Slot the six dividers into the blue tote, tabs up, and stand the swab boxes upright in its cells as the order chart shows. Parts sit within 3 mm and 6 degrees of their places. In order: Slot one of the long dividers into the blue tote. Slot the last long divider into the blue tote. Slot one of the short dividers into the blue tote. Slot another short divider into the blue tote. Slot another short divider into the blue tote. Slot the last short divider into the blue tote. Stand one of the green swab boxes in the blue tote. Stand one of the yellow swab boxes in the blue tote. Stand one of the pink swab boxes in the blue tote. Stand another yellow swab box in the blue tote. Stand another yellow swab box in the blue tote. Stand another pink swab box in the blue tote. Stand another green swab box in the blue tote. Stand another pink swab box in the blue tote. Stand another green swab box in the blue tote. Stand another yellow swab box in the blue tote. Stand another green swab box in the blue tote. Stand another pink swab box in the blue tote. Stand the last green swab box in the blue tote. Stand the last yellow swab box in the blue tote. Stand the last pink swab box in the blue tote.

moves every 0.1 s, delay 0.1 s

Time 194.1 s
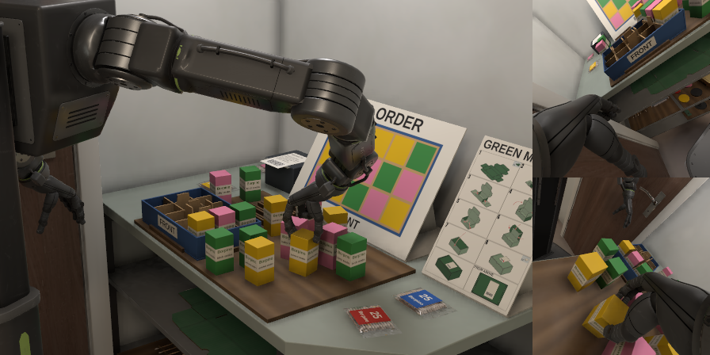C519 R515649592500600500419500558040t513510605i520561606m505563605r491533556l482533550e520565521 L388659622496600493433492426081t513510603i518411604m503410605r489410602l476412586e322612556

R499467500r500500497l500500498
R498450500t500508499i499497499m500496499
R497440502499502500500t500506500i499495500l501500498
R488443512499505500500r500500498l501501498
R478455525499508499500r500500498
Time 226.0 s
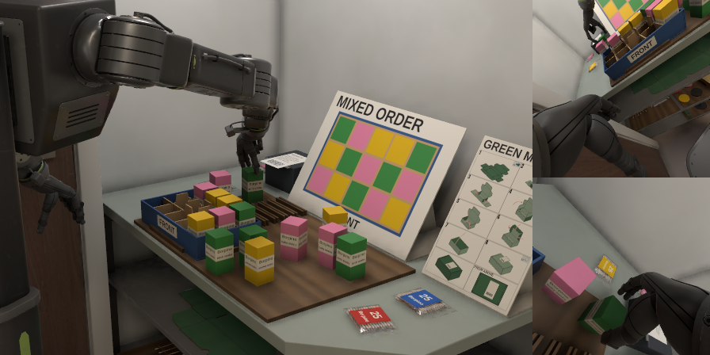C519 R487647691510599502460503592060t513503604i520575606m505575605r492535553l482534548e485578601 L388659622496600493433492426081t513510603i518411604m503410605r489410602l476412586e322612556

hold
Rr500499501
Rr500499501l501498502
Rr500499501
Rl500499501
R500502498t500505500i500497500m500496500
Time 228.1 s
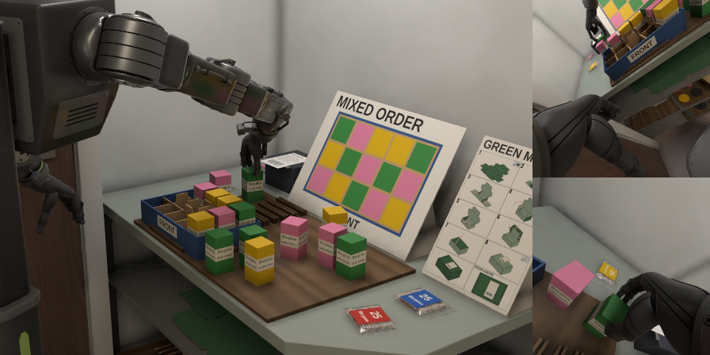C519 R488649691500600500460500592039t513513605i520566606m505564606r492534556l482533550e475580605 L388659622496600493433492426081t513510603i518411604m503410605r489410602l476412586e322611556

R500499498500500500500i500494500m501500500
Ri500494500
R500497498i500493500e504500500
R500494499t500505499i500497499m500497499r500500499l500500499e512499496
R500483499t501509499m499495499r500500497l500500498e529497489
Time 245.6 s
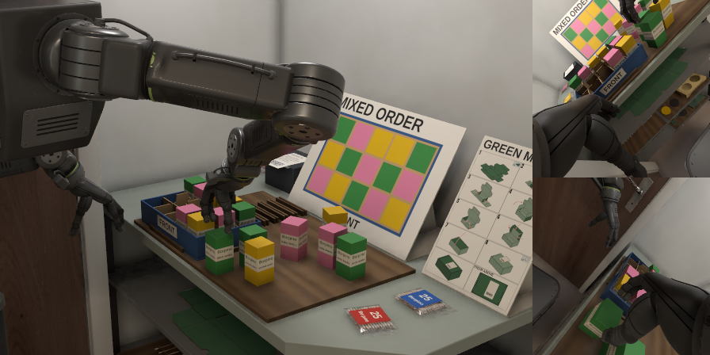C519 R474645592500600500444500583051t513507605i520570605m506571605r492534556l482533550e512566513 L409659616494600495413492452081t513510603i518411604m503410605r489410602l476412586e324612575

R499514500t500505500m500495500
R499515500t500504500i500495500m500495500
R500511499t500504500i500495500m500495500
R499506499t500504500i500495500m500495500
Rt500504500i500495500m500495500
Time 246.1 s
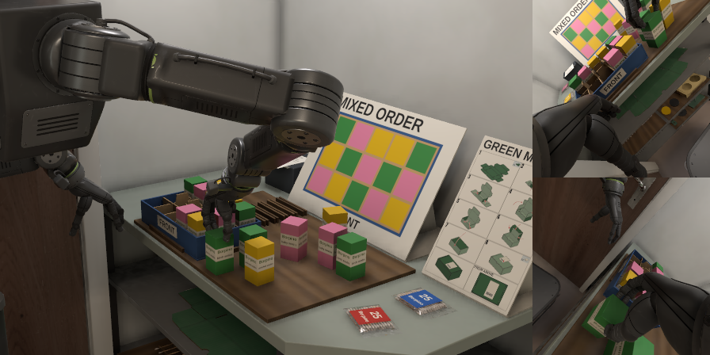C519 R474650592500600500444500583039t513512605i520563605m505564605r492534556l482533550e512568515 L409659616494600495413492452081t513510603i518411604m503410605r489410602l476412586e324612575

Rt500501500i500499500m500499500
Rt500505499i499498499m500498499r500500499l500500499
Rt501507499r500500497l500500498
R499498500i500497499m500497499
R499493500i500497500l501500498
R499481500r500500498l501500498e502488498
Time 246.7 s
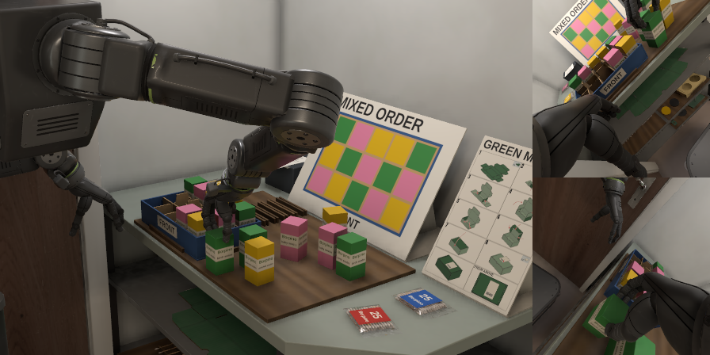C519 R474649592500600500444500583038t513513604i520563605m506563605r492534553l482533548e512568515 L409659616494600495413492452081t513510603i518411604m503410605r489410602l476412586e324612575

R499467500r500500498e503480494
R499450500e503473490
R498440502e503468489
R490443513499500499500t500506500r500501498l500501499e503473505
R481455528e503479527
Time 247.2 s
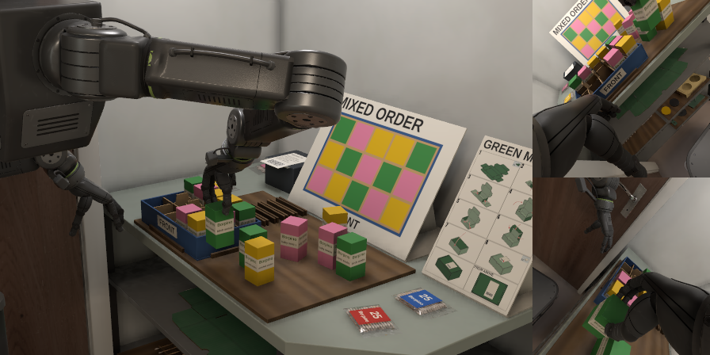C519 R473628594501600500444501583038t513513605i520563605m506563605r492534551l482533546e513558512 L409659616494600495413492452081t513510603i518411604m503410605r489410602l476412586e324612575

R471473544498499499500
R465487555
R461496560498500499500
R460500561e484504575
R460500560499500499500
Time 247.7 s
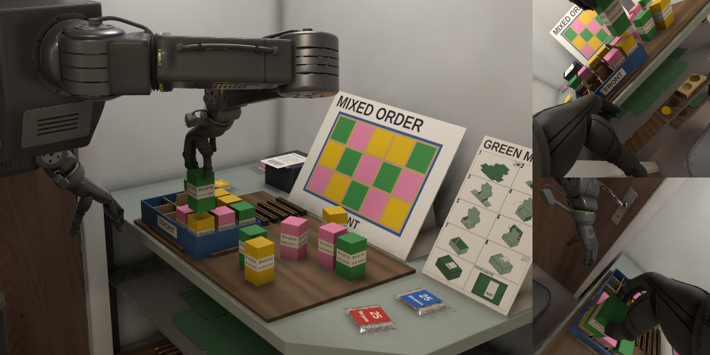C519 R461624614502600496443504582038t513513605i520563605m506563605r492535550l482534545e511556538 L409659616494600495413492452081t513510603i518411604m503410605r489410602l476412586e324612575

R461501558500500499500
R468505547
R478511533
R488510517
R495506506501500500500
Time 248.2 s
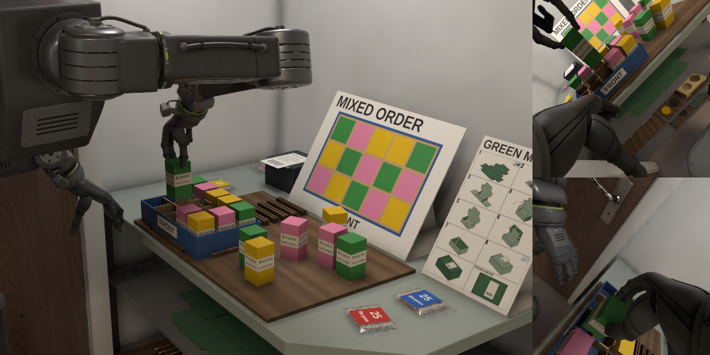C519 R449627633503600496443505582038t513513605i520563605m506563605r492535550l482534545e503559558 L408659617494600495413492452081t513510603i518411604m503410605r489410602l476412586e324612575

hold
R500500499
hold
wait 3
R501500498
hold
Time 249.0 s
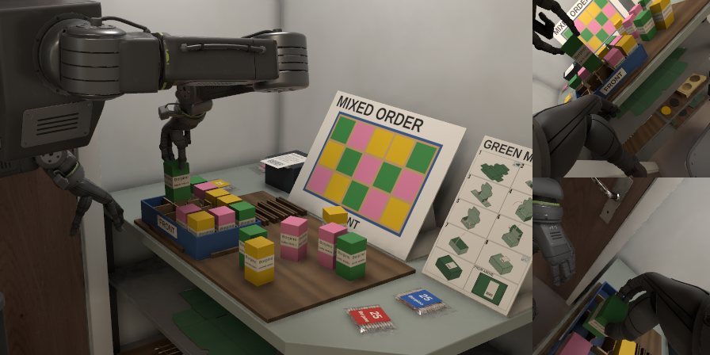C519 R449627633503600496443505582038t513513605i520563605m506563605r492535550l482534545e503560558 L408659616494600495413492452081t513510603i518411604m503410605r489410602l476412586e324612575

hold
hold
hold
R498507500498500500500
R497516500497499500500
R498525500
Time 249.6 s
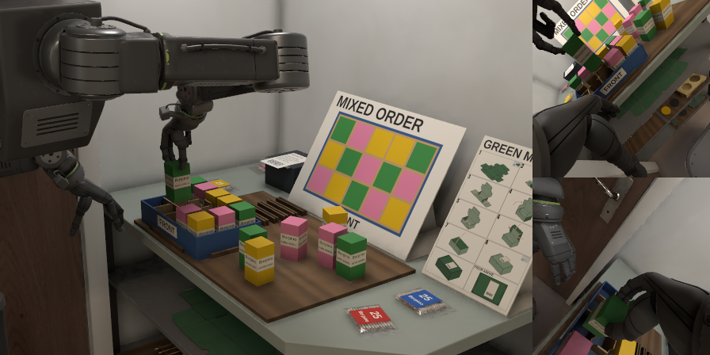C519 R449628633503600495443506582038t513513605i520563605m506563605r492535550l482534545e502561559 L408659616494600495413492452081t513510603i518411604m503410605r489410602l476412586e324612575

R499528500e494514506
R499531499
R499531499
R499531498
R500528499
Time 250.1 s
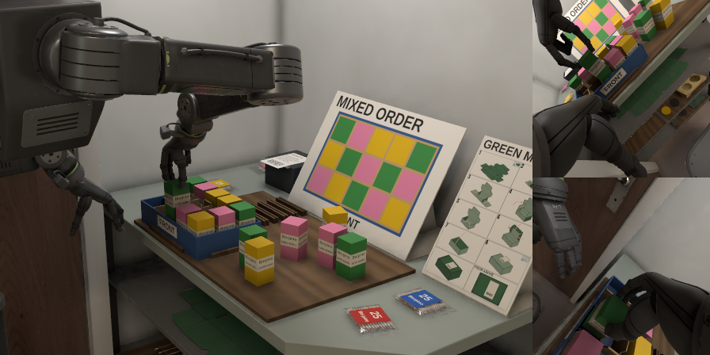C519 R448641633503600493442507582038t513513605i520563605m506563605r492535550l482534545e500568561 L408659616494600495413492452081t513510603i518411604m503410605r489410602l476412586e324612575

R500522499t499506499
R500516499
R500509499
hold
hold
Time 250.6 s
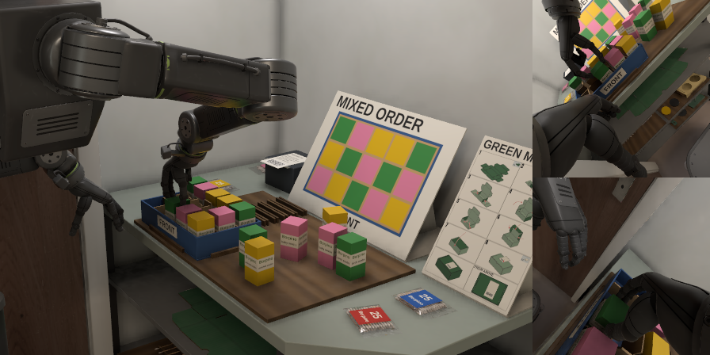C519 R449649633503600493442507582037t512513605i520563605m506563605r492535550l482534545e498573561 L408659616494600495413492452081t513510603i518411604m503410605r489410602l476412586e324611575

hold
R499500500t501505499
R499499500t500502500i500499500m500499500
Rt500499500i500501500m500501500
Rt500499500
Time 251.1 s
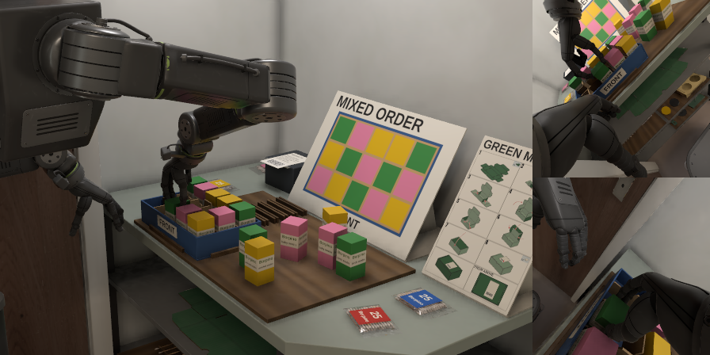C519 R448648633503600493443507582040t512511604i520564605m506564605r492535550l482534545e498573561 L408659616494600495413492452081t513510603i518411604m503410605r489410602l476412586e324612575

Rt500499500i500502500m500502500
R499498499t500498500i500503500m500502500
R499491499500501500500i500502500m500502500
R500483499500503500500
R503477496500509499500
R507476491501516499500t500501500i500501500m500501500r500500501l500500501e512487487
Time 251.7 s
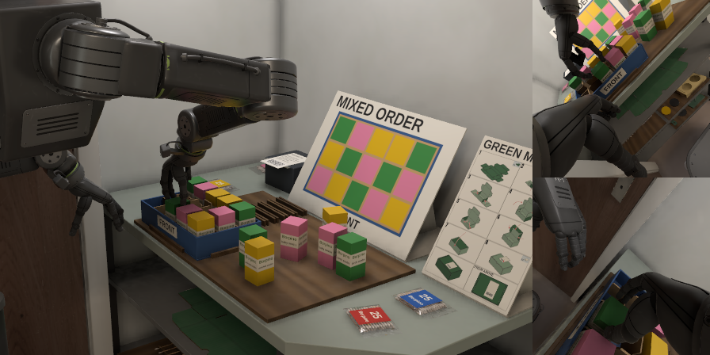C519 R448645633503600493444507583044t512510604i520566605m506566605r492535550l482534545e499570560 L408659616494600495413492452081t513510603i518411604m503410605r489410602l476412586e324612575

R514482483501521499500r500500503e515493478
R521490476502524500500t501501500i500501500e517501469
R525497471502524500500i500501500r500500503l500500501
R527500468501524500500l500500501
R527500468501524500500l500500501
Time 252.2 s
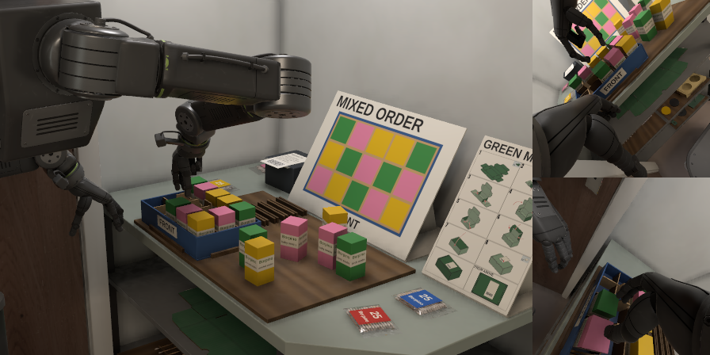C519 R457640624501600495475505597044t512510604i520567605m506567605r492534554l482534547e506571548 L408659616494600495413492452081t513510603i518411604m503410605r489410602l476412586e324612575

R527501468501524499500r500500501l500500501
R527500468501524499500l500500501
R526501468501524499500r500500501l500500501
R526501468501524499500r500499501l500500501
R527501468501524499500e504504464
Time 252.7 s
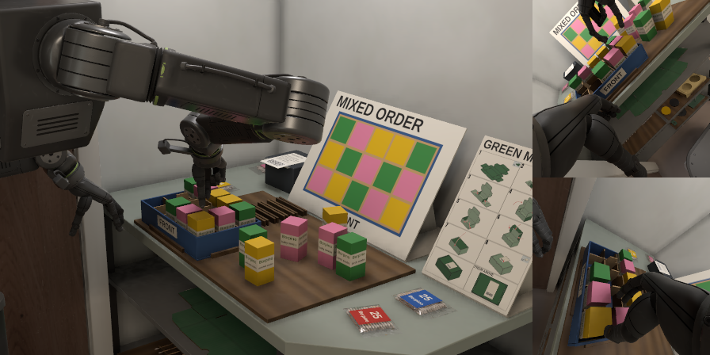C519 R467640612500600496506504600044t513511604i520567605m506567605r492534555l482534548e509576530 L408659616494600495413492452081t513510603i518411604m503410605r489410602l476412586e324612575

R527501468501524499500l501499502
R527500469501524499500
R526501469501524500500
R526500468501524499500
R526501468500524499500
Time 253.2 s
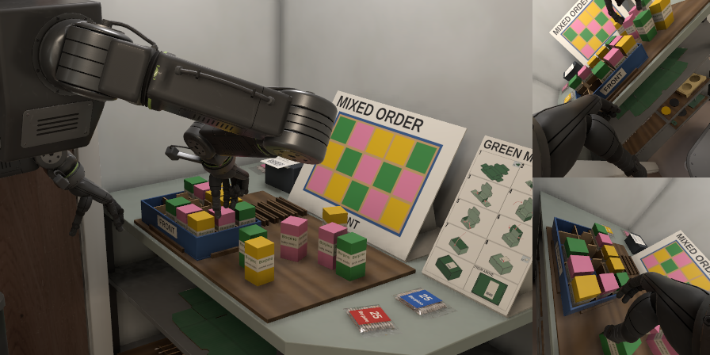C519 R478641599499600498540502592044t513511604i520567605m506567605r492534555l483533550e509577516 L409659616494600495413492452081t513510603i518411604m503410605r489410602l476412586e324612575

R527502468500523499500
R526504469501523499500e497498473
R526506469501523499500
R523507472501522499500
R520507476500519500500
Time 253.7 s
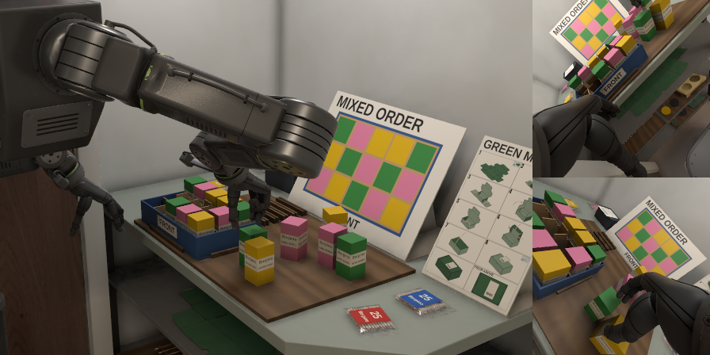C519 R490642586500600499568501573044t513511604i520567605m506567605r492534555l483533550e508577504 L409659616494600495413492452081t513510603i518411604m503410605r489410602l476412586e324612575

R513506484500513500500
hold
hold
R499499500
hold
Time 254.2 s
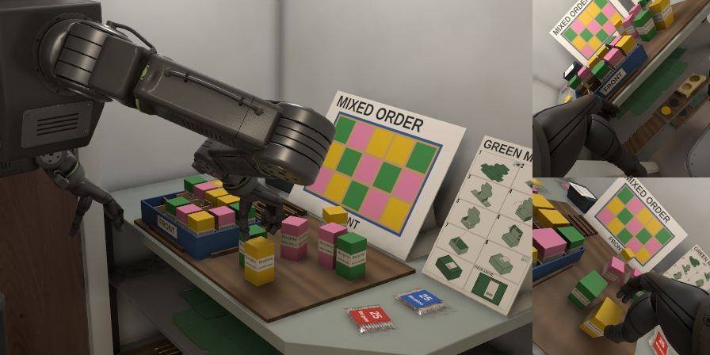C519 R494644581500600500578501563044t513511604i520567605m506567605r492534555l483533550e507577501 L409659616494600495413492452081t513510603i518411604m503410605r489410602l476412586e324612575

hold
hold
hold
R498499501
hold
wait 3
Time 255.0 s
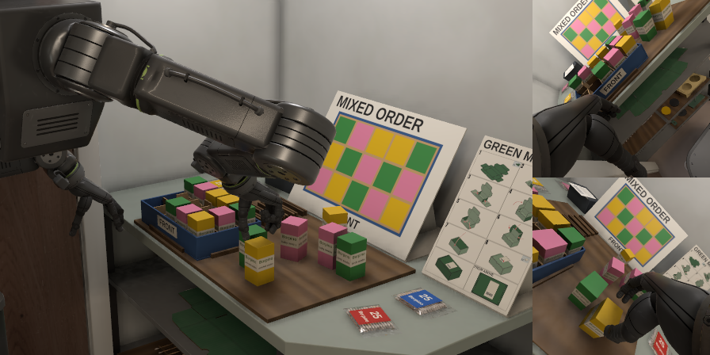C519 R494644582500600500578501563044t513511604i520567605m506567605r492534555l483533550e507577501 L409659616494600495413492452081t513510603i518411604m503410605r489410602l476412586e324612575

R499505500t500497500i500504500m500504500
R499510499
R499514499501500499500i500503500
R499514499
R499510499
R499505500
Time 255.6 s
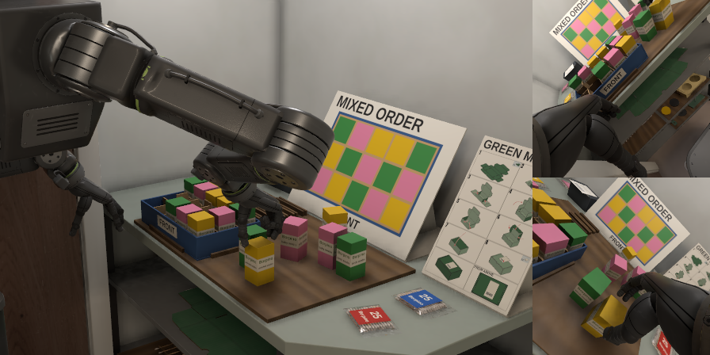C519 R494649581500600500578500563050t512508604i520571605m506571605r492534555l483533550e506580501 L409659616494600495413492452081t513510603i518411604m503410605r489410602l476412586e324612575

hold
hold
hold
R499500499t500503500i500497500m500497500
R499501499499501500500t500505500i500495500m500495500
Rt500505500i500495500
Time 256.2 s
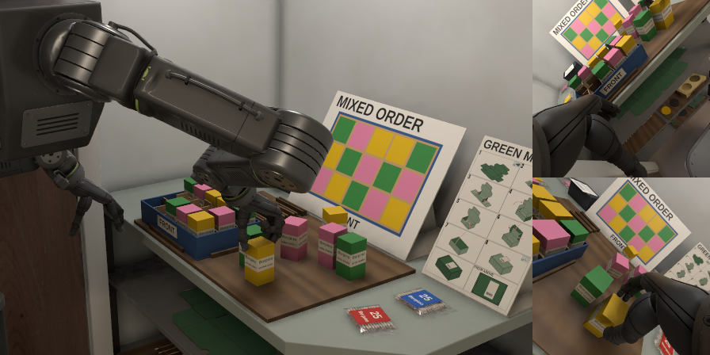C519 R494650581500600500578500562044t512511605i520567605m506567605r492534555l483533550e506580502 L409659616494600495413492452081t513510603i518411604m503410605r489410602l476412586e324612575

Rt500505500i500495500m500495500
Rt500504500i500495500m500495500
Rt500504500i500495500m500495500
Rt500502500i500499500m499500500
Rt501507499i499499500m499499500r500500498l500500498
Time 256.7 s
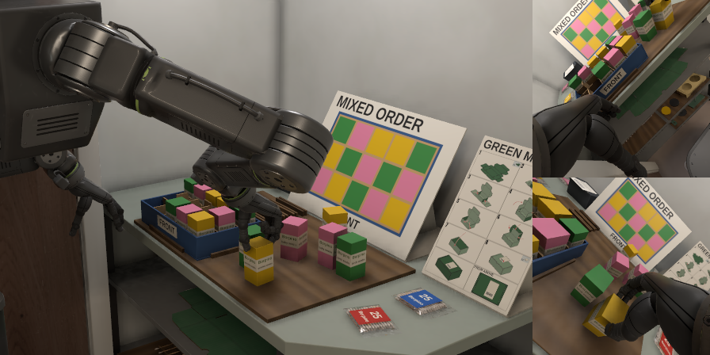C519 R494650581500600500578500562039t512513605i520564605m505564605r492534555l483533550e506580502 L409659616494600495413492452081t513510603i518411604m503410605r489410602l476412586e324612575

R499498500
R499494500i500497499m500497499r500500497l500500498
R499482500t500506499i500496499m500496499l500500498
R499468500r500500498l500500498e505484496
R499453500500498500500r500500498l500500498e507476494
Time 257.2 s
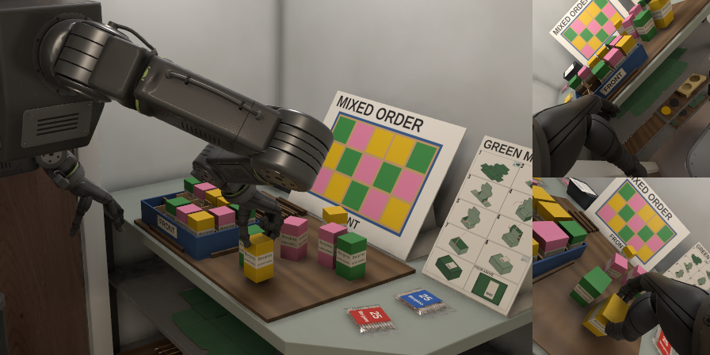C519 R494645581500600500578500562037t513514604i520564605m505564605r492533552l482533547e507578501 L409659616494600495413492452081t513510603i518411604m503410605r489410602l476412586e324612575

R499445501500496500500
R497446503500490500500
R493454508499483500500
R485469517499478500500r499501499l500501499
R477483526499476501500
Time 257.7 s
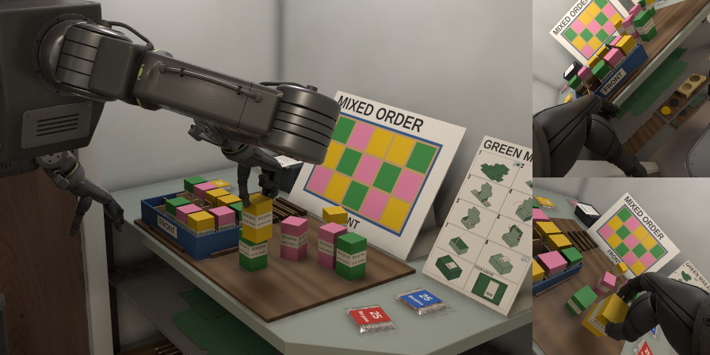C519 R491625584500600499565501576037t513514604i520564605m505564605r492534550l482534545e509569499 L409659616494600495413492452081t513510603i518411604m503410605r489410602l476412586e324612575

R470493534499475501500e507499532
R467497538499475501500e507500539
R466499539499475500500e505502543
R466499539500476500500e503502544
R466499538500476500500e501501544
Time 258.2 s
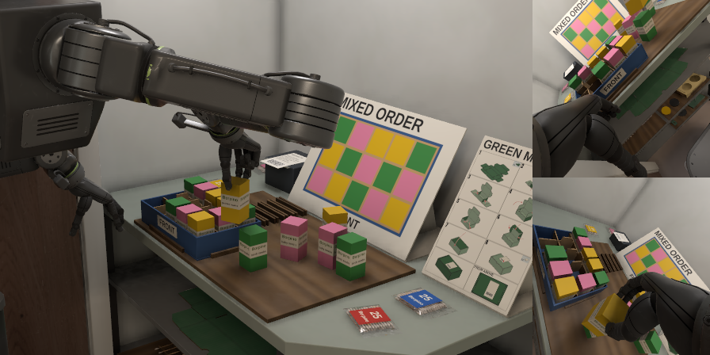C519 R478624600501600497534502594037t513514604i520564605m505564605r491534550l482534545e512569515 L409659616494600495413492452081t513510603i518411604m503410605r489410602l476412586e324612575

R466499538500476500500
R466499538499476500500
R466500538499475501500
R466500538500475501500t499506499r500501499
R466499538500475501500e491495544
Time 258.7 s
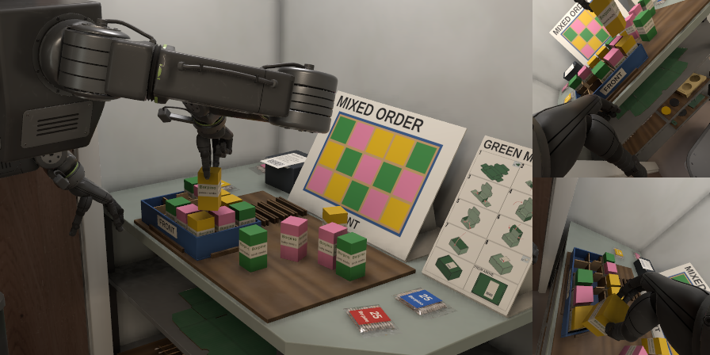C519 R466624615501600496503504600037t512514604i520564605m505564605r491534550l482534545e511569534 L409659616494600495413492452081t513510603i518411604m503410605r489410602l476412586e324612575

R466499538500476500500e488494546
R466499538500476500500e486492546
R466499539500476500500
R466499538500476501500
R466499538500476501500
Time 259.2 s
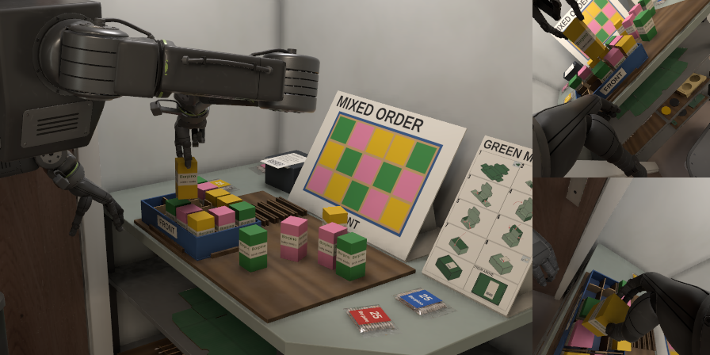C519 R450624633502600495465505593037t512514604i520564605m505564605r491535549l482534545e505566553 L408659616494600495413492452081t513510603i518411604m503410605r489410602l476412586e324612575

R468500536500476501500
R473505530500480500500
R481510521500486500500
R489510511
R496506504501497500500
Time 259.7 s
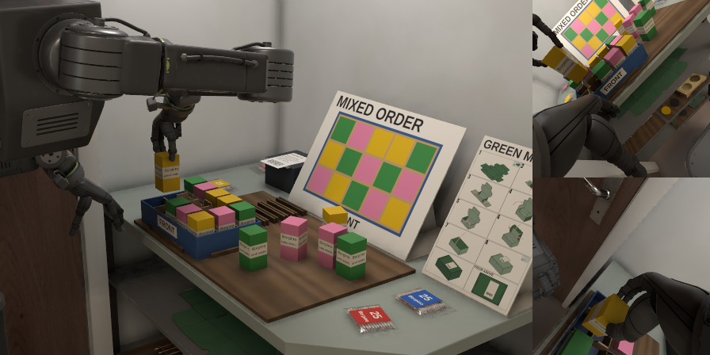C519 R442627643503600495444506583037t512514604i520564605m505564605r491535549l482534545e496567566 L408659617494600495413492452081t513510603i518411604m503410605r489410602l476412586e324612575

hold
hold
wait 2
R499499499
R499501499
R499508498500500498500t501506500
